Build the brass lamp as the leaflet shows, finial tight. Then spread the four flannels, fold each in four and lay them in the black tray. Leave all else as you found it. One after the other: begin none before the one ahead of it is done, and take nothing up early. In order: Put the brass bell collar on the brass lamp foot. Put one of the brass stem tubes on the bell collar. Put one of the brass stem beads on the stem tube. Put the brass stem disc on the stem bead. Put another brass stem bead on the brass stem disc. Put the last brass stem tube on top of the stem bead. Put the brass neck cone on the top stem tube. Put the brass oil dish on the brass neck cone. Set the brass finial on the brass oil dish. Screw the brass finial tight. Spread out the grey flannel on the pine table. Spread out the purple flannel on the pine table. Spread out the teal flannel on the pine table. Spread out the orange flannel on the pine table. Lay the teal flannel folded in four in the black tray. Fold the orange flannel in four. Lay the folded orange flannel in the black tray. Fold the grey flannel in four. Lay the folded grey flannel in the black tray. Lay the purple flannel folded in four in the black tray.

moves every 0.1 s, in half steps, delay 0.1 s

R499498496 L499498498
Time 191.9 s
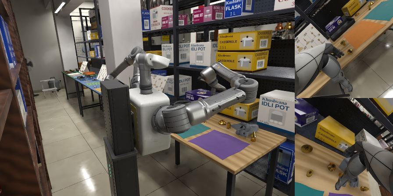C516 R617605561500600500592500539104t509490633i525612635m507613635r489613631e613562465 L443622633500600500408500461104t509510633i525388635m507387635r489387631e481520613

Ri499500500m500498500
Ri497500500m499479498r500489501
R499498498i494500500m498453484r499455493
Ri493500499m500442458r499437468
Rm501458454r500446443
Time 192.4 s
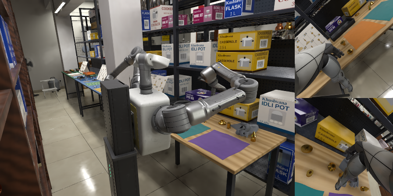C516 R617605561500600500592500539082t509490633i519612635m505565618r488568623e613562465 L443622633500600500408500461104t509510633i525388635m507387635r489387631e481520613

Rm502482467r501475449
Rr501494476
Rm500499493r501499493
Rm500500495r501501497
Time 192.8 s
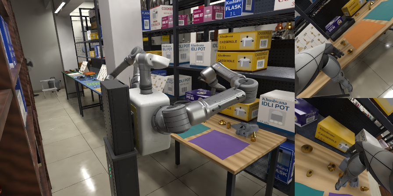C516 R617605561500600500592500539074t509490633i517612634m507547584r489542575e613562465 L443622633500600500408500461104t509510633i525388635m507387635r489387631e481520613

hold
Rr500501498
hold
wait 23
R504512499507500502500t500503501i499493502
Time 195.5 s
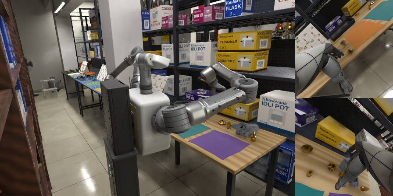C516 R617605561500600500592500539074t509490633i517612634m507547581r489543571e613562465 L443622633500600500408500461104t509510633i525388635m507387635r489387631e481520613

R510528498513500506500t501507501i499490502
R518544497518500508500t502510501i500487501
R522554500523500510500t502511500i500490500
R522560500528500511500t501509500i500497500
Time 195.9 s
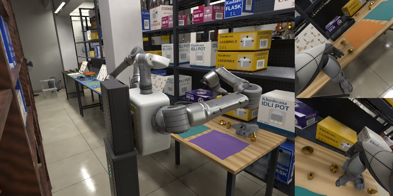C516 R620614562494599513592500539056t510500634i516598636m507547581r489543571e617571459 L443622633500600500408500461104t509510633i525388635m507387635r489387631e481520613

R523562499528500511500t500502500i500498500
R523564499528500511500t500502500
R522562502528500511500t500505500i500493500m500500499
R518550502523500508500t500499500i500500499
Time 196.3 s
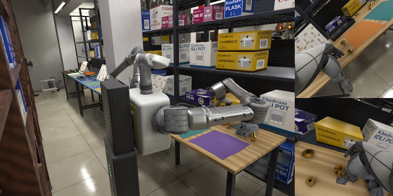C516 R625628563487594532592500539050t511505634i516595636m507547580r489543571e620586450 L443622633500600500408500461104t509510633i525388635m507387635r489387631e481520613

R513534499516500507500t500501500i500501500e499550481
R506516498
hold
R499498496502500499500
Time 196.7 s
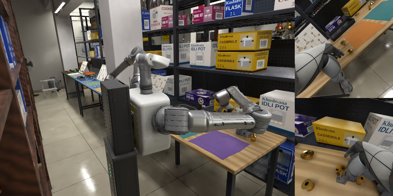C516 R627633564484591539592500539050t511506634i516596636m507547580r489543571e620593447 L443622633500600500408500461104t509510633i525388635m507387635r489387631e481520613

Rm500500501
hold
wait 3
R497496497
hold
